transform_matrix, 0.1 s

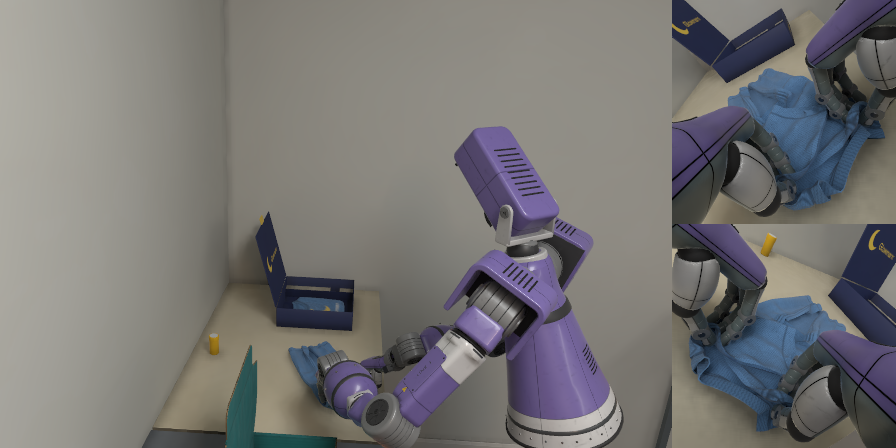R 412 22 16, 7 6 -100, 97 -23 6, 4, tips 17 41 121, 21 59 123, 4 62 124, -13 59 121. L 468 116 17, 0 -9 -100, -71 71 -6, 1, tips 17 -43 122, 21 -58 124, 4 -59 124, -12 -57 121. Base. Camera -265 1281 1008, 51 -80 -32, -83 -55 4
right matrix: 0.224 0.972 0.074 0.412 0.972 -0.228 0.055 0.022 0.071 0.060 -0.996 0.016; gripper: 0.004; thumb: 0.017 0.041 0.121; index: 0.021 0.059 0.123; middle: 0.004 0.062 0.124; ring: -0.013 0.059 0.121
left matrix: -0.709 -0.705 -0.004 0.468 -0.702 0.706 -0.092 0.116 0.067 -0.062 -0.996 0.017; gripper: 0.001; thumb: 0.017 -0.043 0.122; index: 0.021 -0.058 0.124; middle: 0.004 -0.059 0.124; ring: -0.012 -0.057 0.121
base: 0.000 0.000 0.000

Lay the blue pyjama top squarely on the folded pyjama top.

right matrix: 0.224 0.972 0.071 0.411 0.972 -0.228 0.055 0.022 0.070 0.056 -0.996 0.015; gripper: 0.000; thumb: 0.016 0.047 0.120; index: 0.021 0.053 0.122; middle: 0.004 0.059 0.124; ring: -0.013 0.056 0.121
left matrix: -0.708 -0.706 -0.006 0.468 -0.702 0.706 -0.091 0.116 0.069 -0.060 -0.996 0.016; gripper: 0.000; thumb: 0.017 -0.048 0.120; index: 0.020 -0.052 0.123; middle: 0.004 -0.056 0.124; ring: -0.012 -0.055 0.122
